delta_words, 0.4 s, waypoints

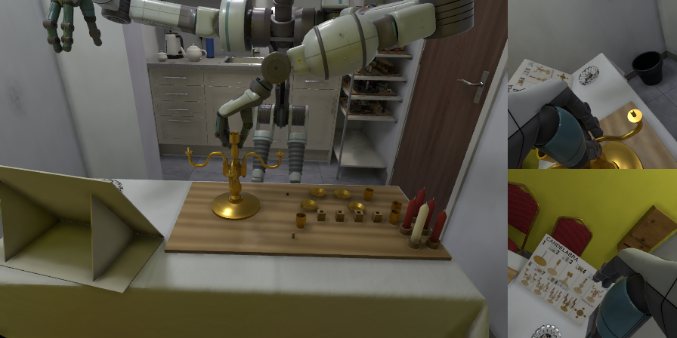R -469 79 901, 0 100 0, -16 0 -99, 119, tips 21 -14 152, 30 130 154, 6 130 155. L -52 357 868, 1 100 -5, 100 -1 1, 3, tips 22 -46 153, 33 -69 155, 10 -69 154. Base. Camera 565, 1 46 89, 100 -1 0

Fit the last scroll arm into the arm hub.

R right 0 tipaway 0i500500500m500500500 L down 5 tipaway 0 close 3t504474490i498514495m498511494 B500500500
